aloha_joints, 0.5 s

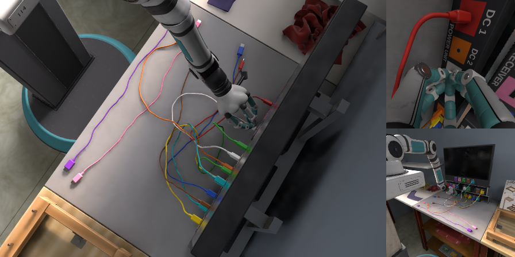R joints -16 82 81 34 -39 24, 752 103 48, 79 -14 -59, 37 -66 65, 5, tips 0 -18 145, 3 -5 142, 6 5 144, -4 3 143, -15 0 145. Torso joints 875. Base. Camera 748 -245 1274, -11 19 -98, 85 53 1
[-0.273, 1.431, 1.414, 0.592, -0.679, 0.425, 0.03, 0.000, -0.018, 0.145, 0.003, -0.005, 0.142, 0.006, 0.005, 0.144, -0.004, 0.003, 0.143, -0.015, 0.000, 0.145, 0.875, 0.000, 0.000, 0.000]

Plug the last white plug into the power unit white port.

[-0.270, 1.433, 1.399, 0.595, -0.674, 0.420, 0.01, 0.000, -0.006, 0.138, -0.008, 0.003, 0.132, -0.005, -0.007, 0.132, 0.007, -0.009, 0.132, 0.005, 0.001, 0.133, 0.875, 0.000, 0.000, 0.000]
